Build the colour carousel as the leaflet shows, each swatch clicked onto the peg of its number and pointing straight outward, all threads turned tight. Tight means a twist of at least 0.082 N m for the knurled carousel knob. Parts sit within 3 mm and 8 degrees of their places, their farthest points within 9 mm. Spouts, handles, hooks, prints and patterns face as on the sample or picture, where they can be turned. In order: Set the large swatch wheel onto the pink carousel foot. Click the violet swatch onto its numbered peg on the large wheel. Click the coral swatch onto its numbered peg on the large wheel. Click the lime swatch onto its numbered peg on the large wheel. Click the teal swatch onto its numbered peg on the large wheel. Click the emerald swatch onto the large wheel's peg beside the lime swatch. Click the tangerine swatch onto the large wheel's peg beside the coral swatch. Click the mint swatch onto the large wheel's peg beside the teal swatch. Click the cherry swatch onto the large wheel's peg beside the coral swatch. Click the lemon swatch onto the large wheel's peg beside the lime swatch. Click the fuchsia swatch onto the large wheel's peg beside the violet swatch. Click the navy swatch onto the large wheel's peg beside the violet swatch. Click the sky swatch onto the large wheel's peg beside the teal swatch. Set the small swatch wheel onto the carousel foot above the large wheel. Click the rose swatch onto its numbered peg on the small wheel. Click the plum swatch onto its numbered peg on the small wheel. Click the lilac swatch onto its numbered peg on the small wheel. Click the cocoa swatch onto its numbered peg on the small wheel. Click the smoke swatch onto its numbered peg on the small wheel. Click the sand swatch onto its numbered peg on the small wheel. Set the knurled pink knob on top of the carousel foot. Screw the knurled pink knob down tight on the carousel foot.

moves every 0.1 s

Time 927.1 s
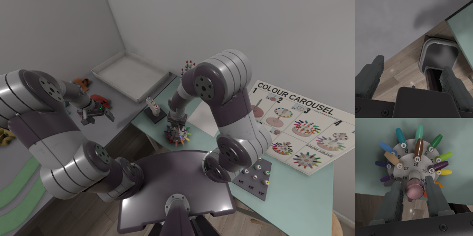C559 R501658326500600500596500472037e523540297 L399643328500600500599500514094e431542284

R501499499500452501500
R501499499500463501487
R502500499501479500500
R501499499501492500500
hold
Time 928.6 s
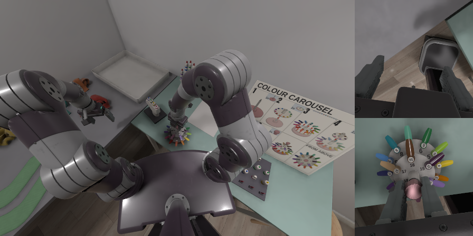C559 R501658326500600501577500436027e523540298 L399643328500600500599500514094e431542285

R500502499499559500500
R500502499500559500500
R500502499500559500500
R500502499500559500500
R500502499500558501500
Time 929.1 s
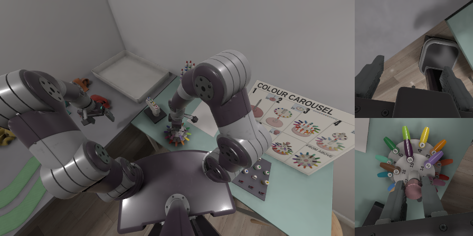C559 R501658326500600500478500402027e523540298 L399643328500600500599500514094e430542285

R500502499500558501500
R500502499500559500500
R500502499499559500500
R500502499500558501500
R500502499500559501500
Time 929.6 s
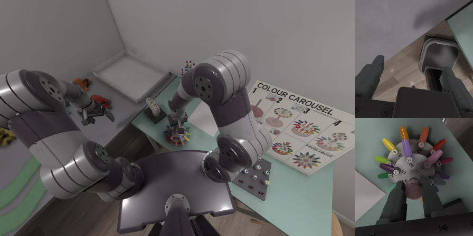C559 R501659326500600500404500473027e523541297 L399643328500600500599500514094e430542285

R500502499500559501500
R500502499500559500500
R500502499500559501500
R500502499500558501500
R500502499500558501500
